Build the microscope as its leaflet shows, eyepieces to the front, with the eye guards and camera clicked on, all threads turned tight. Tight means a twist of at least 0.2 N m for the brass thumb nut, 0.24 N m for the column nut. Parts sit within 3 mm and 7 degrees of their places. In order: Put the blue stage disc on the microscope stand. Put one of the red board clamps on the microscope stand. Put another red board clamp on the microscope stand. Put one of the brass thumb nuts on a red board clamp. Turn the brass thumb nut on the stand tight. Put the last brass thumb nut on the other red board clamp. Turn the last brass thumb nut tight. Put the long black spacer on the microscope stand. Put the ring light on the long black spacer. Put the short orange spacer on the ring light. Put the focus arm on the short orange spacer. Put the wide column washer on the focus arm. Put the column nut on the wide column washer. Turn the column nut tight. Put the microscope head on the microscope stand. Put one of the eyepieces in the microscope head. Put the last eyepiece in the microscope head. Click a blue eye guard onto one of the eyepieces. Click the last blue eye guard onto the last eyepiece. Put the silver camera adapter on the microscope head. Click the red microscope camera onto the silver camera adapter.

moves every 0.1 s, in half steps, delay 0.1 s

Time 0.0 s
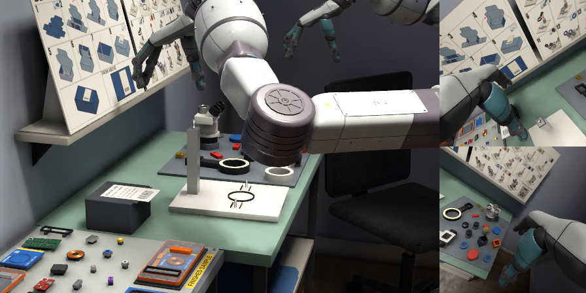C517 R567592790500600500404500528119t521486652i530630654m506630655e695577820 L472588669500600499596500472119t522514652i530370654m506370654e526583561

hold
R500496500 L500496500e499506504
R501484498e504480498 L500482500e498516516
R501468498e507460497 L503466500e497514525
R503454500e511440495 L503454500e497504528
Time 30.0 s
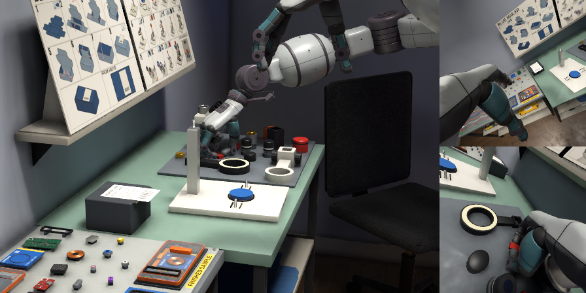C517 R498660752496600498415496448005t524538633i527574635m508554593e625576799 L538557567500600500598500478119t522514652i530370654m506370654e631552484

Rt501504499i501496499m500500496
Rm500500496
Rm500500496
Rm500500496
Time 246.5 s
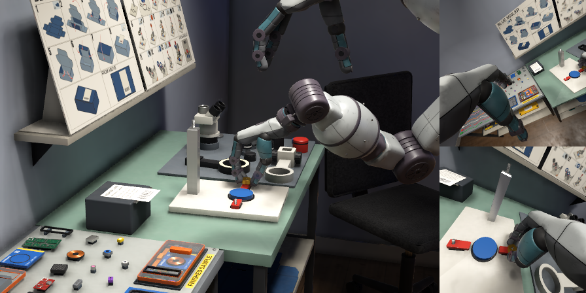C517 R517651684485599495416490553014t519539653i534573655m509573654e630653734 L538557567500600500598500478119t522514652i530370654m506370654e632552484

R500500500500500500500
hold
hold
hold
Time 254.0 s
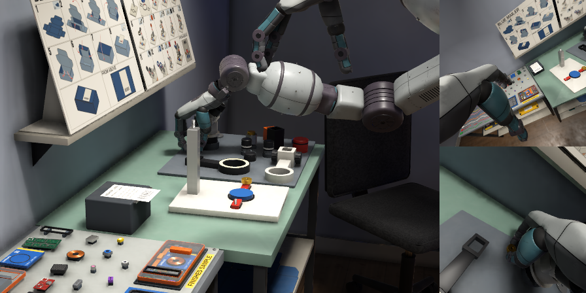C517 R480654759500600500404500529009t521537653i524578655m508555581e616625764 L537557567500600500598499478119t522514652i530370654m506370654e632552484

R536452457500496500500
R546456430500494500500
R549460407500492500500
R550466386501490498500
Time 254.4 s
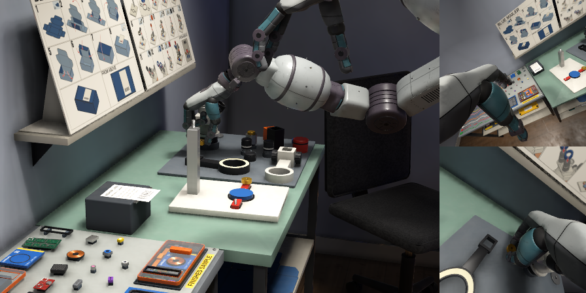C517 R487645749499600500404499526009t521537653i524578655m508556579e619626765 L538557567500600500598500478119t522514652i530370654m506370654e632552484

R550472373500488497500
R547480366500486497500e495518472
R545482365498486499500e492516470
R544488364498486499500
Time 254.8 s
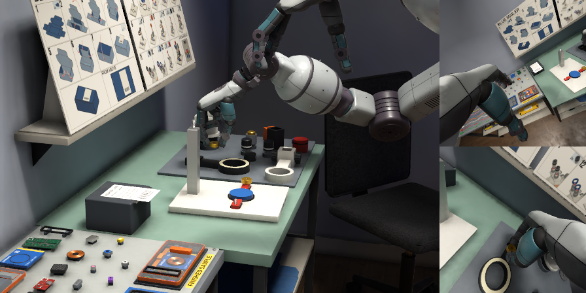C517 R497640724499600501402499518009t521537653i524578655m508556579e621631761 L537557567501600500598499478119t522514652i530370654m506370654e631552484

R541492362498484499500
R535496363500484497500
R531498362500486497500
R527502359498486499500
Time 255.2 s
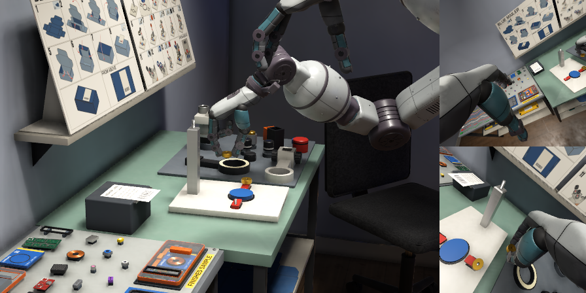C517 R505638696499600500400499508009t521537653i524578655m508556579e618635752 L538557567500600500598499478119t522514652i530370654m506370654e631552484

R525506360500486500500e474512434
R517508364500488500500e468498445
R512510371500490500500e460480459
R505514387e465482460
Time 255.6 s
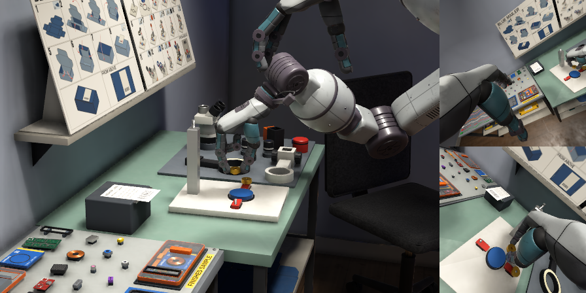C517 R509640668499600500400499499009t521537653i524578655m508556579e613637739 L538557567500600500598499478119t522514652i530370654m506370654e631552484

R498518407498496499500
R494524437
R494524464
R496518485
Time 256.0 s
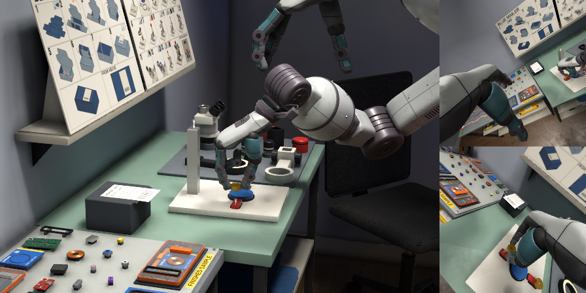C517 R509644651500600500400500497009t521537653i524578655m508556579e607635730 L537557567500600500598499478119t522514652i530370654m506370654e631552484

hold
hold
hold
hold
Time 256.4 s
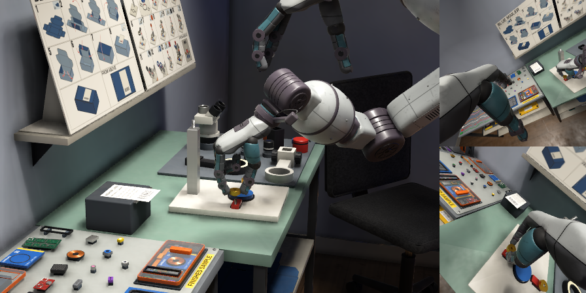C517 R509645650500600500400500497009t521537653i524578655m508556579e607635729 L538557567500600500598500478119t522514652i530370654m506370654e632552484

R503504500
R504506501
R504510501502500501500
R503510502
R502512501
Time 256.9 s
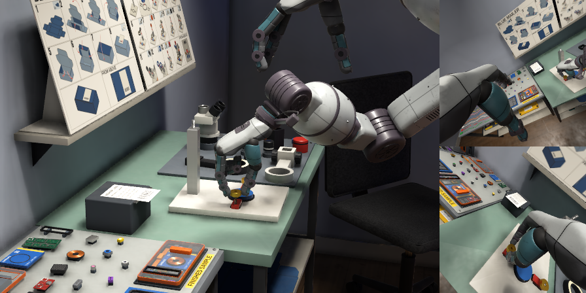C517 R509646650500600500400500497009t521537653i524578655m508556579e608636729 L538557567500600500598500478119t522514652i530370654m506370654e632552484

R500512500
R500512500
R500512500
R500512500
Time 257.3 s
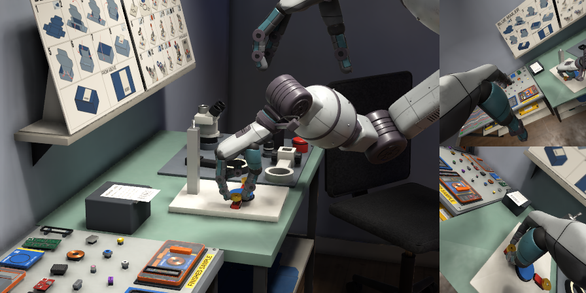C517 R509649650499600501400499497009t521537653i523578655m508556579e609637729 L537557567500600500598500478119t522514652i530370654m506370654e632552484

R500508500
R500500500
hold
hold
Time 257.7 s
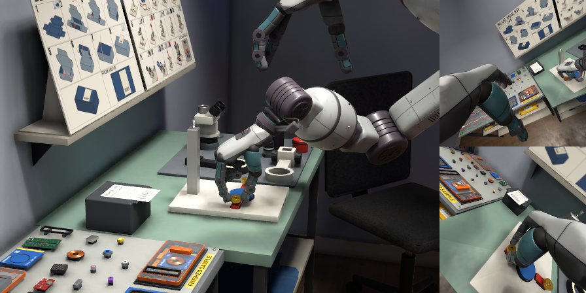C517 R509650650499600501400499497009t521537653i523578655m508556579e609638729 L538557567500600500598500478119t522514652i530370654m506370654e632552484

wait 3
Rt501508498
Rt500502499i500498499m500500502
Rt500495500i500505500m500500503
Rt498496500i503504500m500500504
Rt492499500i509501500
Rt486504500i514496500m500500503
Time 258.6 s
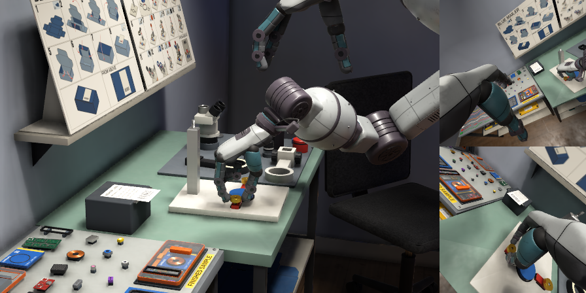C517 R509650650499600501400499497014t521534653i524582655m508555582e609638729 L538557567500600500598500478119t522514652i530370654m506370654e632552484

Rt484508500i514492500
Rt490509500i509492500m500500502
Rt498509500i501492499
Rt505509500i496491499m500500501
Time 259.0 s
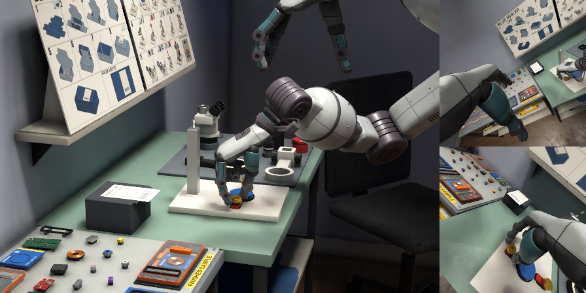C517 R509650650499600501400499497004t504540653i541575655m508555585e609638729 L538557567500600500598500478119t522514652i530370654m506370654e632552484

Rt507509499i494491498m500500501
Rt508505500i496495499
Rt508504500m500500501
Rt509503499i496497498
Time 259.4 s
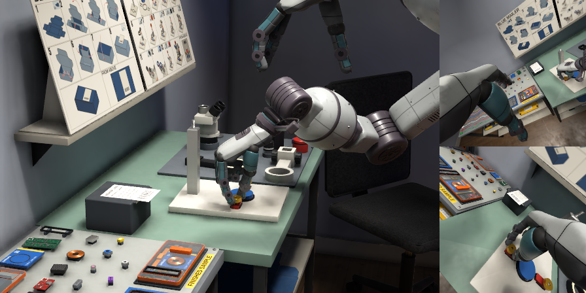C517 R509650650499600501400499497000t506545653i538570655m508555587e609638729 L538557567500600500598500478119t522514652i530370654m506370654e632552484

Rt510503499i494497498
Rt511503499i493497498
Rt511504499i493496498
Rt511505498i493495498m500500501
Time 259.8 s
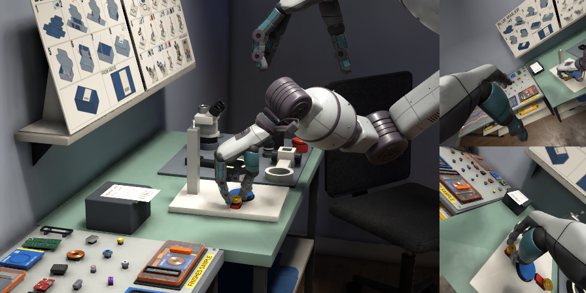C517 R509650650499600501400499497004t511541653i533575656m508555587e609638729 L537557567500600500598500478119t522514652i530370654m506370654e632552484

Rt511507498i494494498
hold
Rt504499500i498502500
Rt502496499i500505499
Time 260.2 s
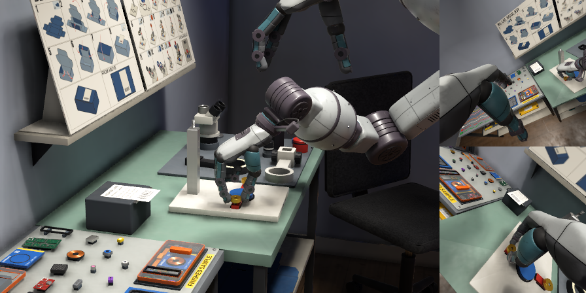C517 R509650650499600501400499497009t519537654i524578656m508555588e609638729 L537557567500600500598500478119t522514652i530370654m506370654e632552484

Rt500496499
Rt494498500i505502500
Rt488502500i512498500
Rt484507500i515493500
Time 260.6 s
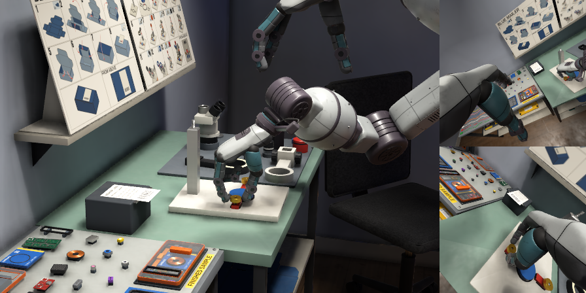C517 R509650650499600501400499497015t519533653i525582655m508555588e609638729 L538557567500600500598500478119t522514652i530370654m506370654e632552484

Rt487509500i512491500
Rt495509500i504492500
Rt504510500i498491499
Rt508510499i495491498
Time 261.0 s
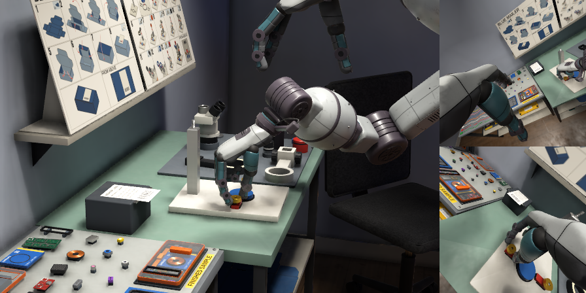C517 R509650650499600501400499497002t503542653i541574655m508555588e609638729 L538557567500600500598500478119t522514652i530370654m506370654e632552484

Rt508505500i495494499
Ri496496499
Rt508503499i496496498
Rt509503499i495497498
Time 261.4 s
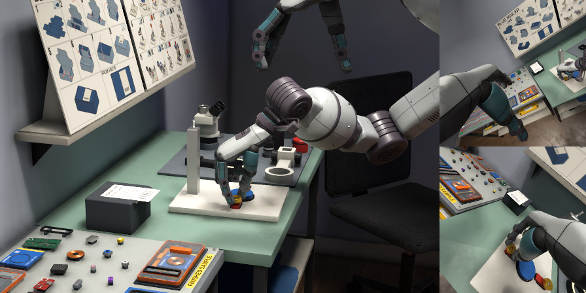C517 R509650650499600501400499497000t506544654i537571656m508555588e609638729 L538557567500600500598500478119t522514652i530370654m506370654e632552484

Rt511503499i494497498
Rt511504499i493497498
Rt511505498i493496498
Rt511506498i494494498
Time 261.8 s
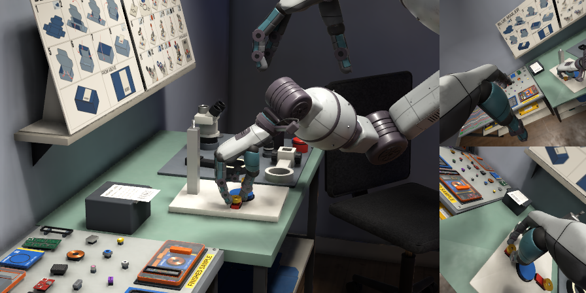C517 R509650650499600501400499497004t511540653i533575656m508555588e609638729 L537557567500600500598500478119t522514652i530370654m506370654e632552484

Rt510507498i496493498
Rt505499500i497501500
Rt502497500i498503500
Rt501496500i500505500
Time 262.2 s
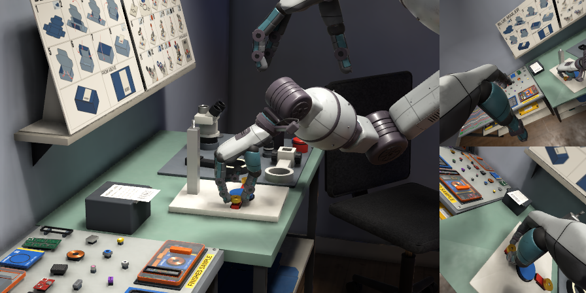C517 R509650650499600501400499497010t520537654i524578656m508555588e609638729 L537557567500600500598500478119t522514652i530370654m506370654e632552484

Rt497497499i503503499
Rt490500500i509500500
Rt485506500i514495500
Rt485509500i514492500
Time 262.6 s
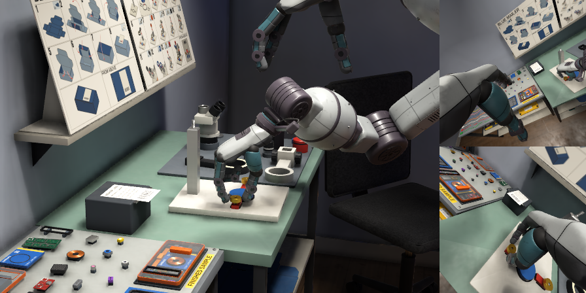C517 R509650650499600501400499497015t517533653i528582655m508555588e609638729 L538557567500600500598500478119t522514652i530370654m506370654e632552484

Rt492509499i508491499
Rt500509499i500492499
Rt506509499i495491498
Rt508508500i495492499
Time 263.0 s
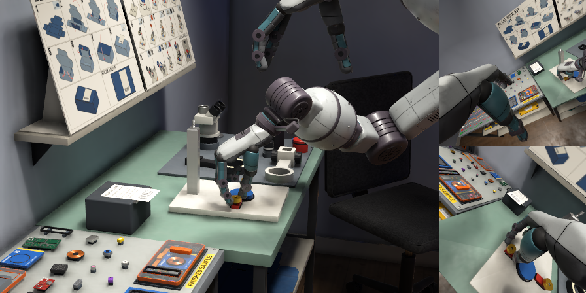C517 R509650650499600501400499497000t504543653i541572655m508555588e609638729 L538557567500600500598500478119t522514652i530370654m506370654e632552484

Rt507505500i496495499
Rt508504500i496496499
R500502500t509503500i495497498
Rt510503499i494497498
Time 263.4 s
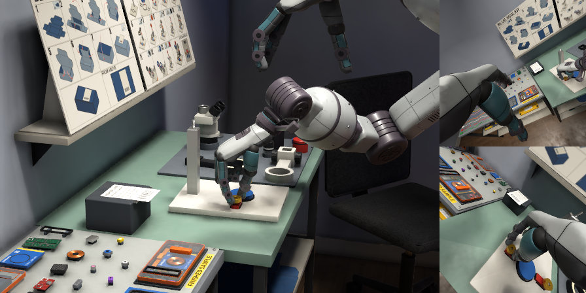C517 R509650650499600501400499497000t506544653i537571656m508555588e609638729 L538557567500600500598500478119t522514652i530370654m506370654e632552484

Rt511504499i493497498
Rt512504498i494496497
Rt512505498i494495498
Rt510507498i495493498
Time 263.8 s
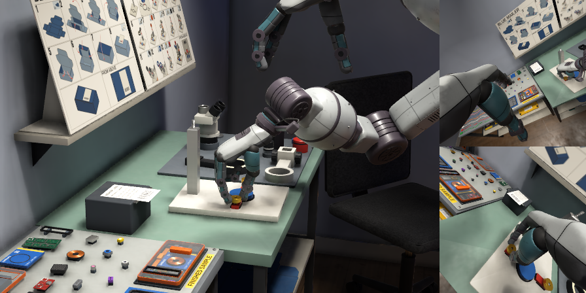C517 R509650650499600501400499497006t513539653i530577656m508555588e609638729 L538557567500600500598500478119t522514652i530370654m506370654e632552484

Rt508508498
Rt503498500i498502500
Rt502495500i500505500
Rt499496500i501504500
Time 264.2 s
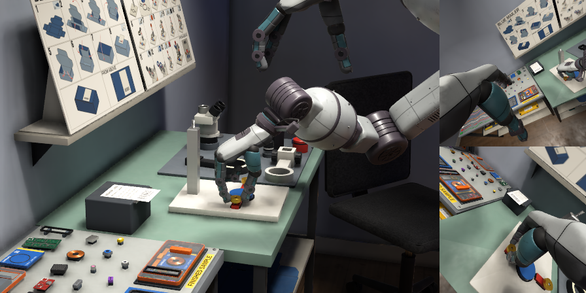C517 R509650650499600501400499497009t520537653i524579656m508555588e609638729 L538557567500600500598500478119t522514652i530370654m506370654e632552484

Rt493498500i507501500
Rt486504500i512496500
Rt484508500i514492500
Rt489510499i510492499
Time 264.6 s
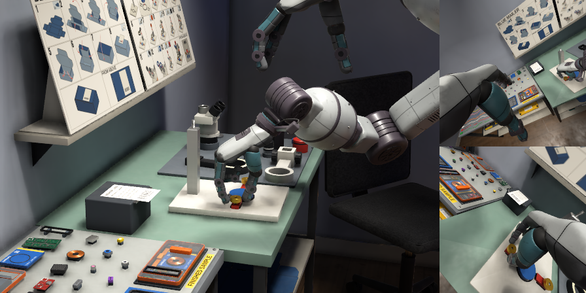C517 R509650650499600501400499497014t513534654i531581656m508555588e609638729 L538557567500600500598500478119t522514652i530370654m506370654e632552484

Rt497509499i503492499
Rt504509499i497492498
Rt508508499i495491498
Rt508505500i496495499
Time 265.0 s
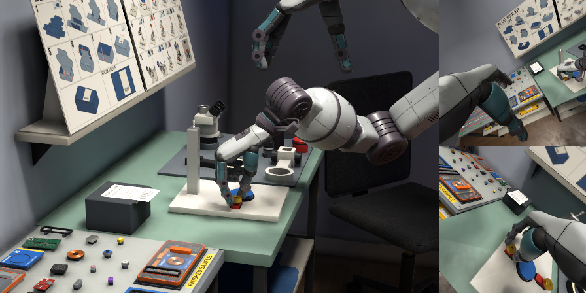C517 R509650650499600501400499497000t504544653i540572655m508555588e609638729 L538557567500600500598500478119t522514652i530370654m506370654e632552484

Rt508504500
Rt509503500i496496498
Rt509503499i494497498
Rt510503499i493497498
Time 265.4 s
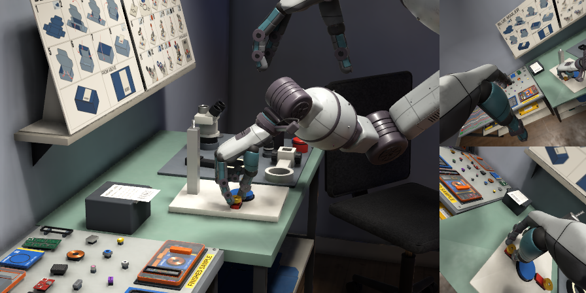C517 R509650650499600501400499497000t507544653i537572655m508555588e609638729 L538557567500600500598500478119t522514652i530370654m506370654e632552484

Rt511504499i493496498
Rt512505499i494495498
Rt511506498i494494498
Rt510507498
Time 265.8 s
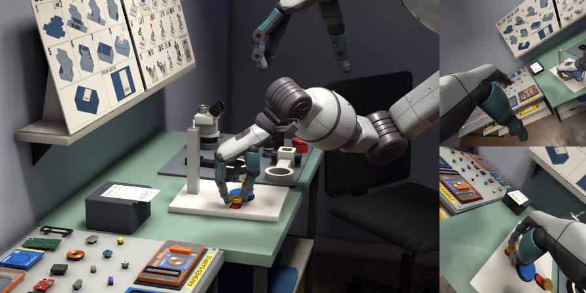C517 R509650650499600501400499497006t513539653i530576656m508555588e609638729 L537557567500600500598500478119t522514652i530370654m506370654e632552484

Rt504499500i497501500
Rt502496500i499504500
Rt501496500i500505500
Rt496497499i504503499
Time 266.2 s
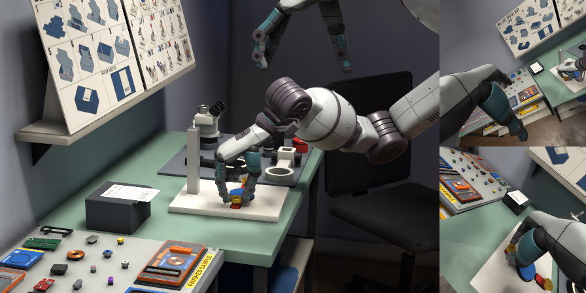C517 R509650650499600501400499497011t521536654i524580656m508555588e609638729 L538557567500600500598500478119t522514652i530370654m506370654e632552484

Rt489501500i511499500
Rt484507500i515494500
Rt486509500i513491500
Rt494509499i506491499
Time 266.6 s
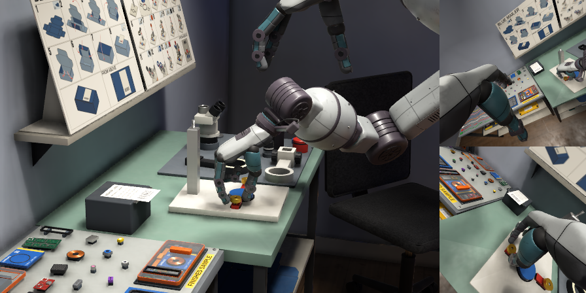C517 R509650650499600501400499497012t510535654i535580656m508555588e609638729 L538557567500600500598500478119t522514652i530370654m506370654e632552484

Rt502509499i499491499
Rt507509499i495491498
Rt508506500i495494499
Ri496496499
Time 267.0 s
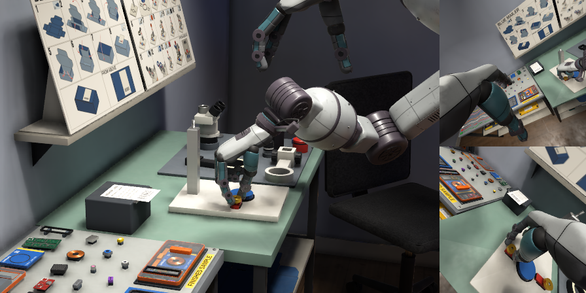C517 R509650650499600501400499497000t505545653i539570655m508555588e609638729 L538557567500600500598500478119t522514652i530370654m506370654e632552484

Rt508504500i496496499
Rt509503499i495497498
Rt510503499i494497498
Rt511504499i493497498
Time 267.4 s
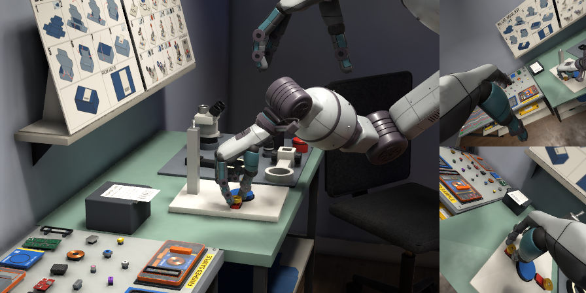C517 R509650650499600501400499497001t508543653i536572656m508555588e609638729 L538557567500600500598500478119t522514652i530370654m506370654e632552484

Rt511505499i493496498
Rt511506498i494494498
Rt510507498i495493498
Rt505499499i496501499
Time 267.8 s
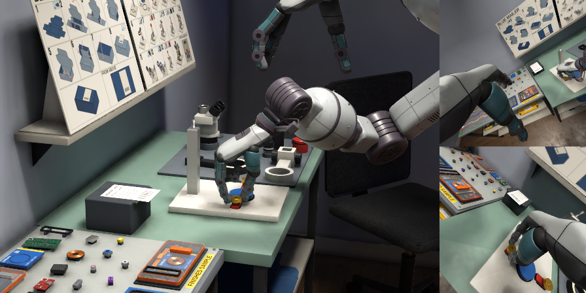C517 R509650650499600501400499497008t516538654i527578656m508555588e609638729 L538557567500600500598500478119t522514652i530370654m506370654e632552484

Rt503497499i498503499
Rt501496500i500505500
Rt498497500i502503500
Rt491500500i508500500
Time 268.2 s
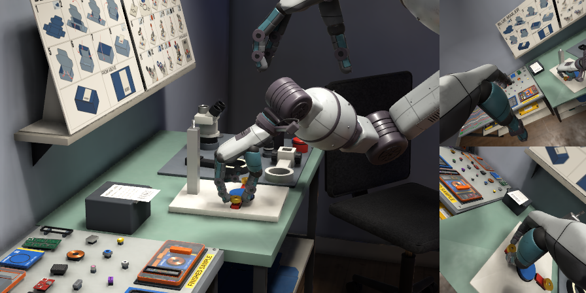C517 R509650650499600501400499497013t521535653i523581655m508555588e609638729 L538557567500600500598500478119t522514652i530370654m506370654e632552484

Rt486504500i514495500
Rt485509500i515492500
Rt490509500i509492500
Rt498509499i501492499
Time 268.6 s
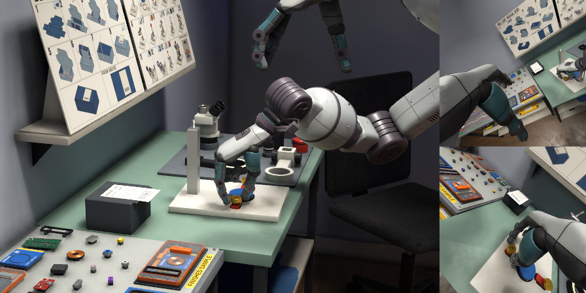C517 R509650650499600501400499497009t507537653i538578655m508555588e609638729 L538557567500600500598500478119t522514652i530370654m506370654e632552484

Rt505509499i496491498
Rt508509499i495491498
Rt508504500i496495499
Rt508503500i496496499
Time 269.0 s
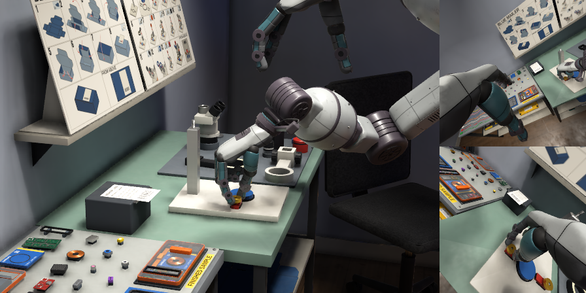C517 R509650650499600501400499497000t505546653i539570655m508555588e609638729 L538557567500600500598500478119t522514652i530370654m506370654e632552484

R500502500t509503500i495497498
Rt510503499i495497498
Rt511503499i494497498
Rt511504499i493496498
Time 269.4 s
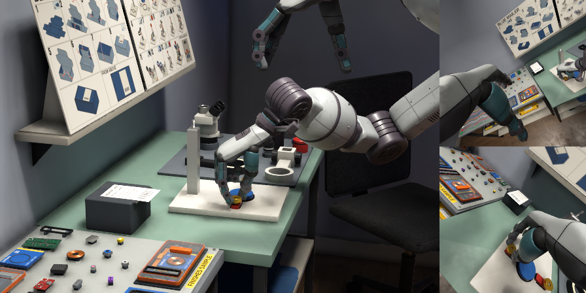C517 R509650650499600500400499497001t509542653i535573655m508555588e609638729 L538557567500600500598500478119t522514652i530370654m506370654e632552484

Rt512505498i493495498
Rt511506498i494494498
Ri496493498
Rt504498500i498501500
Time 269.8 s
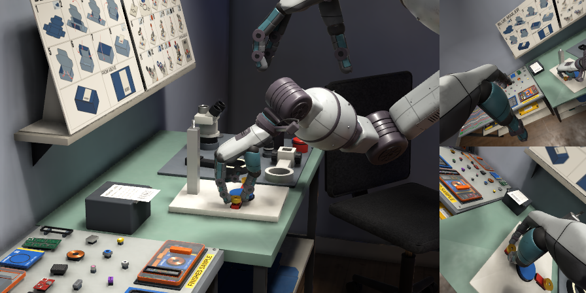C517 R509650650499600501400499497008t518538653i526578656m508555588e609638729 L537557567500600500598500478119t522514652i530370654m506370654e632552484

Rt501496500i499504500
Rt500496500i501504500
Rt494498500i505502500
Rt488502500i512498500
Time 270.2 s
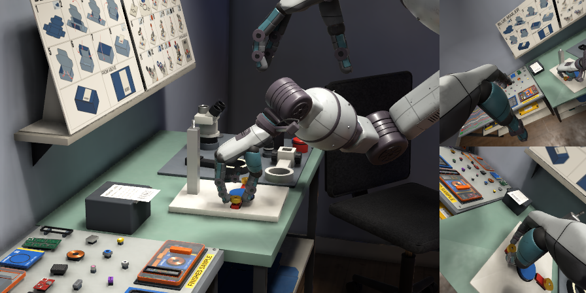C517 R509650650499600501400499497014t521534653i524581655m508555588e609638729 L538557567500600500598500478119t522514652i530370654m506370654e632552484

Rt484507500i515493500
Rt487509500i512492500
Rt495509499i504492499
Rt504509499i498491498
